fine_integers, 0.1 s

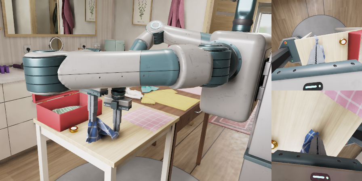R 505 124 29, 0 0 -100, -96 -28 0, 3. L 508 283 140, 1 0 -100, 100 -1 1, 2. Base. Camera -112 859 534, 55 -78 -30, -80 -59 7
50514,12382,2940,-25118,18848,32,264,50838,28336,14037,22306,22088,108,229,0,0,0

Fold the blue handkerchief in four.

50167,11763,4990,-25446,18408,13,0,50353,28330,14671,22290,22072,-84,448,-20,8,2
